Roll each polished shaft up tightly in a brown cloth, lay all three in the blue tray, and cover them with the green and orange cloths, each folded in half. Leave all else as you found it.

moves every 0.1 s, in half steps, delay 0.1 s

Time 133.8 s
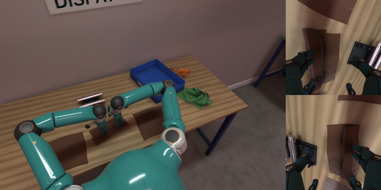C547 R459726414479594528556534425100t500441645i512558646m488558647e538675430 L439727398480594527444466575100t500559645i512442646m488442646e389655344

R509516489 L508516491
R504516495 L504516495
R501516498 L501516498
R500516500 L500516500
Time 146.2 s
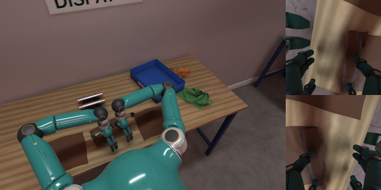C547 R476732391506600493560490420100t500441645i512558646m488558647e538679430 L456732376506599492440510580100t500559645i512442646m488442646e387662345

R507502492t500501501 L507500492
R507504492 L507502492
R507504492 L505502494
R504504495
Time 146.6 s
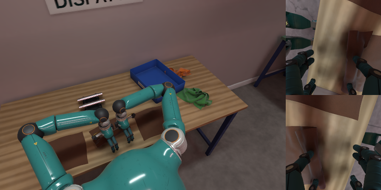C547 R477732390506600493560491421101t500440646i512558646m488558647e539679430 L458733374506599492440510580100t500559645i512442646m488442646e388662345

hold
L500500500
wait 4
Rt500502500
hold
R501500498 L501496498
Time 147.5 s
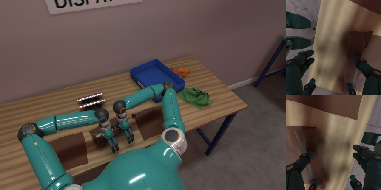C547 R477732389506600493560491420100t500441646i512558646m488558647e539679430 L458733374506599492440510580100t500559645i512442646m488442646e388662345

R504494495 L503490497
R503492497 L503490497
R500494500t500499500 L501494498
R495496506 L496498505
